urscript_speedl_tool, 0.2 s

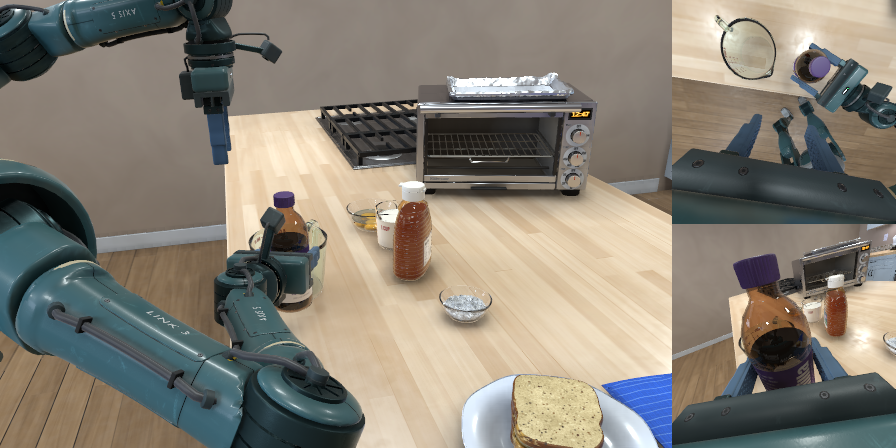R -86 382 798, 21 18 96, 98 -1 -21, 66. L -176 218 817, 0 100 0, 11 0 -99, 60. Camera 527, -2 39 92, 100 4 0

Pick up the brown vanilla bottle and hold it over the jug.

speedl(in_tool([0.006, -0.195, 0.016, 0.60, 0.02, -0.08]), a=5) # right
rq_move(124) # right
speedl(in_tool([0.014, 0.012, 0.022, 0.00, 0.00, 0.00]), a=5) # left
rq_move(115) # left
